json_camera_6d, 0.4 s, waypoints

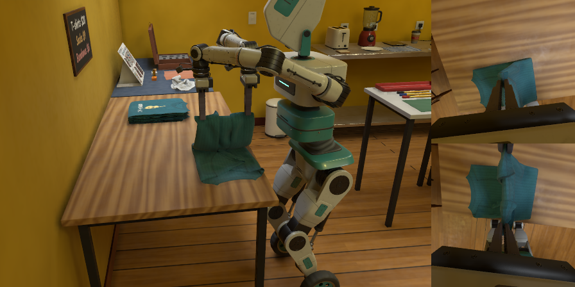R 135 -134 1542, 2 91 41, -11 -40 91, 6. L -54 -112 1504, 2 91 41, -11 -40 91, 9. Base. Camera 734, -2 -91 -41
{"right": {"position": [0.135, -0.134, 1.542], "rotation": [-0.994, 0.059, -0.094, -0.110, -0.402, 0.909], "gripper": 0.006}, "left": {"position": [-0.054, -0.112, 1.504], "rotation": [-0.994, 0.060, -0.093, -0.109, -0.405, 0.908], "gripper": 0.009}, "base": [0.000, 0.000, 0.000]}

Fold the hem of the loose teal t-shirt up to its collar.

{"right": {"position": [0.127, -0.143, 1.563], "rotation": [-0.999, 0.030, -0.027, -0.036, -0.411, 0.911], "gripper": 0.007}, "left": {"position": [-0.065, -0.128, 1.538], "rotation": [-0.999, 0.031, -0.028, -0.038, -0.408, 0.912], "gripper": 0.007}, "base": [0.000, 0.000, 0.067]}
